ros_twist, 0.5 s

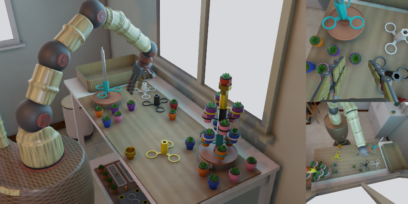R 706 109 163, 3 41 -91, 100 -10 -1, 59. Base. Camera -475 -963 992, 68 54 -50, 62 -79 -2

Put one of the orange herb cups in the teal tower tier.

twist: {linear: {x: 0.072, y: -0.269, z: -0.041}, angular: {x: 0.01, y: -0.01, z: 0.08}}
gripper: {position: 0.067}
cmd_vel: {linear: {x: 0.000, y: 0.000}, angular: {z: 0.000}}
